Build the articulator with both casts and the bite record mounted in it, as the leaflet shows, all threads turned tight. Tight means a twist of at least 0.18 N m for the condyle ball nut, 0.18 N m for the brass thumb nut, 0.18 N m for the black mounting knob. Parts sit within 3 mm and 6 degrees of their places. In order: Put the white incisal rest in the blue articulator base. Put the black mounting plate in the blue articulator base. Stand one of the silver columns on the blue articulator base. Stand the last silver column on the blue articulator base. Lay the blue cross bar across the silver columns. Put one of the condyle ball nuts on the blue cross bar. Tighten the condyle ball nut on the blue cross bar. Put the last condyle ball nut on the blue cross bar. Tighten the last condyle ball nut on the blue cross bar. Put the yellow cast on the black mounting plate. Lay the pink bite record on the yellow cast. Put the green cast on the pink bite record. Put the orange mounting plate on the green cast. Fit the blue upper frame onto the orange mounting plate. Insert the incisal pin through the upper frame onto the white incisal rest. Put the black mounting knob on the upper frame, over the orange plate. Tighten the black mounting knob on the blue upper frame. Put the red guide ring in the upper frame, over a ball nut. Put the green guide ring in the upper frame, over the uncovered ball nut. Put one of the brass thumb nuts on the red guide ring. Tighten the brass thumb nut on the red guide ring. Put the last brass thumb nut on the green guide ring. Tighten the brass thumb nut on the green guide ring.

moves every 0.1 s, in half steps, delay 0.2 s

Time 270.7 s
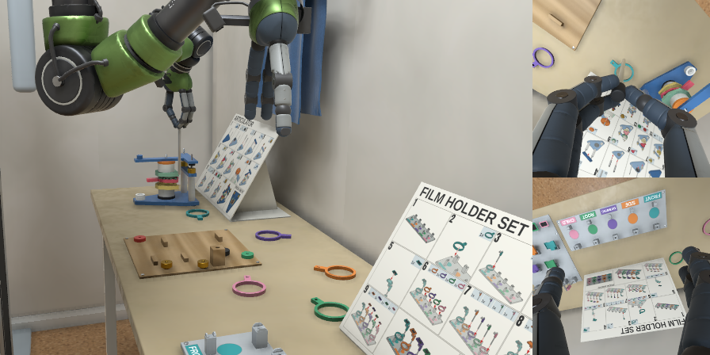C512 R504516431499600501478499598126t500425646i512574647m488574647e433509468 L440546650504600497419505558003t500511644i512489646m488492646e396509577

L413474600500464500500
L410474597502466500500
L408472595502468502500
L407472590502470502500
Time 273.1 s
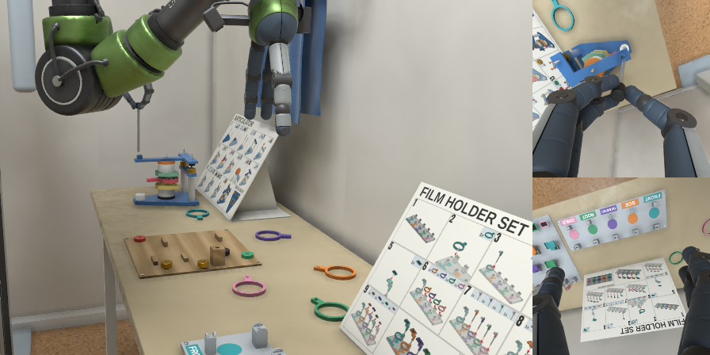C512 R504516431499600500478499598126t500425646i512574647m488574647e433509469 L403539689505600499401505515003t500511644i512489646m488492646e399503605

L500510498
L500510498
Li500515493
L498502498
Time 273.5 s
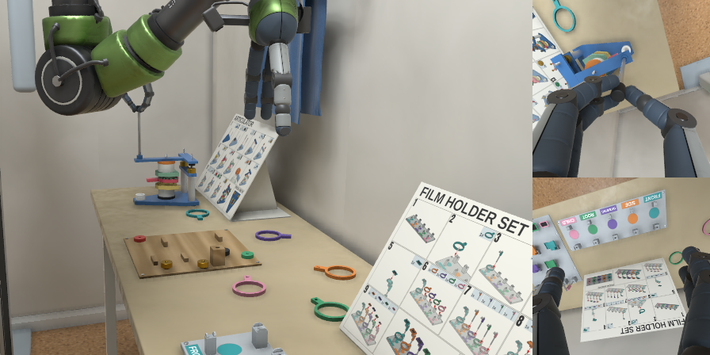C512 R504516431499600500478499598126t500425646i512574647m488574647e433509469 L403542689506600499401507515003t500511644i512489646m488492646e399503605

hold
hold
hold
hold
hold
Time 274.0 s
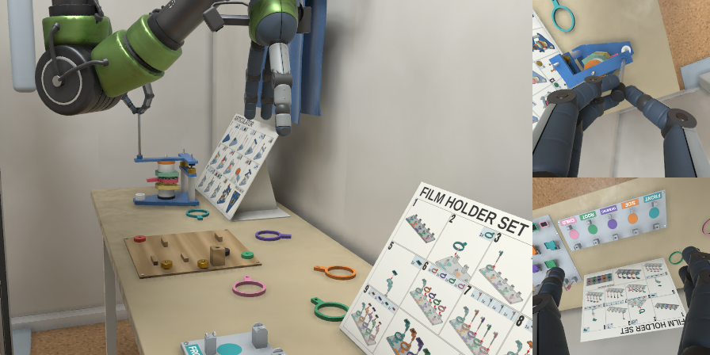C512 R504516431499600500478499598126t500425646i512574647m488574647e433509469 L403543689506600499401507515003t500511644i512489646m488492646e399503604

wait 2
L499520496
L499542496
L499562496
L498570498
L498574498
L498576498
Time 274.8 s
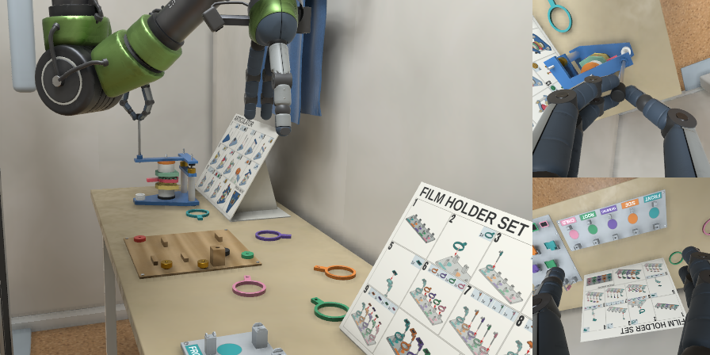C512 R504516431499600500478499598126t500425646i512574647m488574647e433509469 L403549689506600499401506515003t500511644i512489646m488492646e399503603

L498576498
L500574498
L500564498
L500550498
